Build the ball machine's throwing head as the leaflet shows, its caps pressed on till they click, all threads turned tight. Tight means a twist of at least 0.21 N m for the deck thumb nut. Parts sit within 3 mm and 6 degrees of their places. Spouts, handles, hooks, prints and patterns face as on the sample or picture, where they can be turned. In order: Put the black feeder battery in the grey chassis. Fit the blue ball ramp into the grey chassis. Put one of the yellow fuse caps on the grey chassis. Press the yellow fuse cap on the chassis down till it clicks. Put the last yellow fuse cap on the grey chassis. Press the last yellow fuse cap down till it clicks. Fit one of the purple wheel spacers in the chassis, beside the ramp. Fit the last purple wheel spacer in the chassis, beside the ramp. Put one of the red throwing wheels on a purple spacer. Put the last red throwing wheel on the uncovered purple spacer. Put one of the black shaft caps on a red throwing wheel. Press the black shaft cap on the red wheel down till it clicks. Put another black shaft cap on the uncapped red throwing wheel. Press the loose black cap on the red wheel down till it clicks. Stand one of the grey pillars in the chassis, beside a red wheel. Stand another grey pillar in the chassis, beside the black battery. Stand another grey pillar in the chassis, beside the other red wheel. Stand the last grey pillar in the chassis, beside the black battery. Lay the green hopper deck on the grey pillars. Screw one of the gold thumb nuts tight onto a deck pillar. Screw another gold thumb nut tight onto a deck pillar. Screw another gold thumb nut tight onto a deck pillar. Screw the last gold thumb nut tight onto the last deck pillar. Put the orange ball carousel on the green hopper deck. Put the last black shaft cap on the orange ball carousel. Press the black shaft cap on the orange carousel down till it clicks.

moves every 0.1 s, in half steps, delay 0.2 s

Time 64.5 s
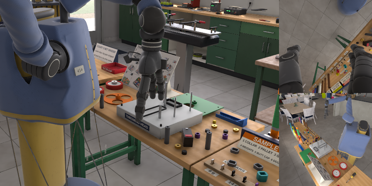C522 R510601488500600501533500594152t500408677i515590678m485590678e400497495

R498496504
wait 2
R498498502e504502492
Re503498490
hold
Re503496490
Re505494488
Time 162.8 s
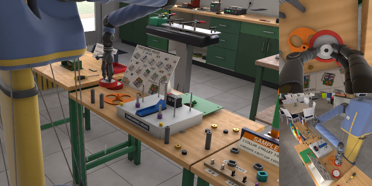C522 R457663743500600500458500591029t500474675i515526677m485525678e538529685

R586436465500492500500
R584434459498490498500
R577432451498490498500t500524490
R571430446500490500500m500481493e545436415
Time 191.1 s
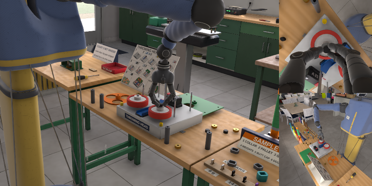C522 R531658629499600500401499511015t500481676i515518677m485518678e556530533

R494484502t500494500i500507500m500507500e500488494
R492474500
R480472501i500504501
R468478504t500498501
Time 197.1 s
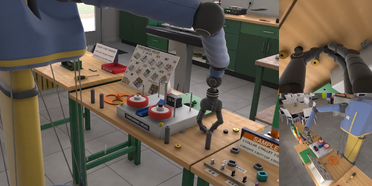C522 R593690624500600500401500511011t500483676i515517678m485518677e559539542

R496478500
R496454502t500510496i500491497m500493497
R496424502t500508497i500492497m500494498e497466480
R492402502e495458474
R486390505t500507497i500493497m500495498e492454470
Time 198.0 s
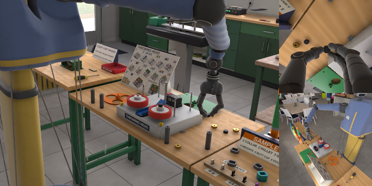C522 R590663625501600501401501511012t500483676i515517678m485518677e557526533

R433416528e498476492
R418438535e504484508
R406460539e509492518
R398482544e514500527
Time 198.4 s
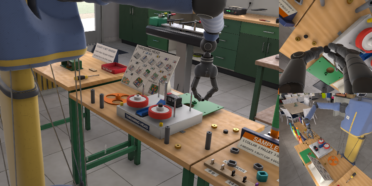C522 R579644630501600501401501511012t500483676i515517678m485518677e556520531

R394494544e516504533
R394502544
R394502544
R394502542
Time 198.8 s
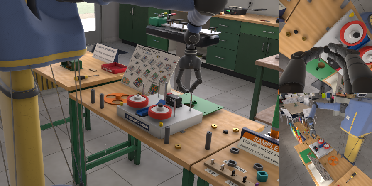C522 R556641640501600500401501511012t500483676i515517678m485518677e559521538

R394500542e523496559
R396502542e526484575
R396500544e525492583
R394504544e523510585
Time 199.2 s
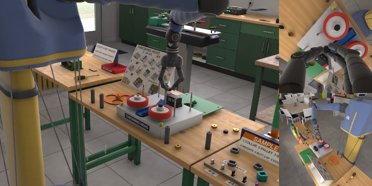C522 R535642648501600500401501511012t500483676i515517678m485518677e565520552

R396506542e521516585
R398514542e519520593
R404520540e516502609
R422534533e510508598
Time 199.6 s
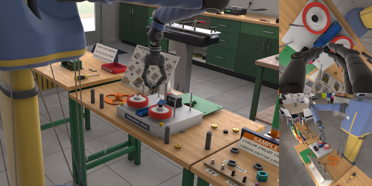C522 R516644656501600500401501511012t500483676i515517678m485518677e570523574

R443540523e504524564
R469538510e499532522
R486530501
R496514500
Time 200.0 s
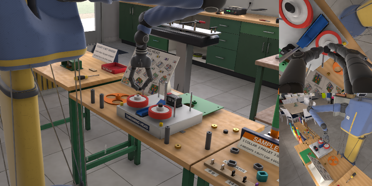C522 R502651662501600500401501511012t500483676i515517678m485518677e571526592

hold
hold
hold
hold
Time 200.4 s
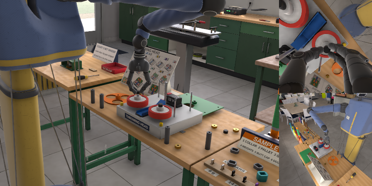C522 R501654662500600500401500511012t500483676i515517678m485518677e571528592

R498498500
R500500498
R500502498
R498506500
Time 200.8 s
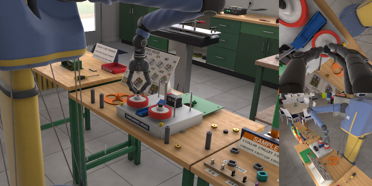C522 R501654662500600500401500511012t500483676i515517678m485518677e571528591

R498508502
R498508502
R498506500
R496508500
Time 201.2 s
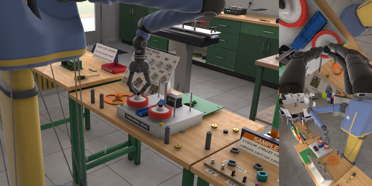C522 R502656662500600500401500511012t500483676i515517678m485518677e571529591

R496508500
hold
hold
Rt500506498i500494498m500496499
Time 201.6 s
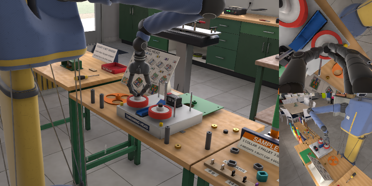C522 R502658662500600500401500511012t500483676i515517678m485518677e571531591

R498498500t500502499i500498499m500499499
Rt500499500i500501500m500501500
R496498500t500498500i500502500m500502500
R494498502t500497500i500503500m500503500
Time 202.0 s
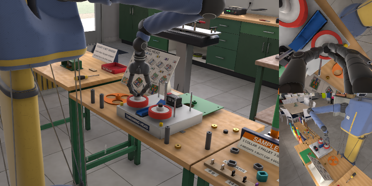C522 R502658662500600500401500511014t500482676i515518678m485519677e571531591

R494496502t500496500i500504500m500504500
R494486500t500493500i500508500m500507500
R492474500i500506500m500504501
R480472501
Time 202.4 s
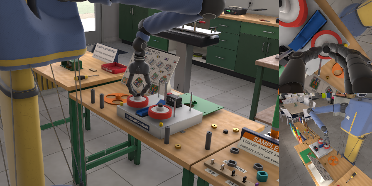C522 R501658662500600500401500511021t500478676i515521678m485522677e571530591

R466480504i500501500
R460490504
R466498506
R480510503
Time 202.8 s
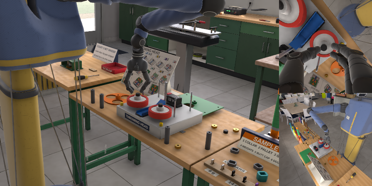C522 R497653663500600500401500511030t500474676i515526678m485526678e571529596

R492518500e500512496
R496522498e500512492
R496528498t500499501
R494534498t500498502
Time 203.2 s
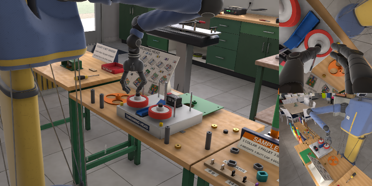C522 R494655663501600500401501511029t500475675i515526678m485526678e571530600

R494536500t500497503
R494536500
Rt500495505
hold
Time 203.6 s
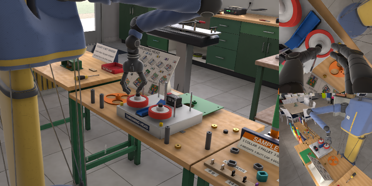C522 R495656663504600500401504511027t500476673i515526678m485526678e571531603

Rt500493506
R490532501t500486507i500505500m500506500
R494516500t500483507i500506500
R496500502t500481507i500505500
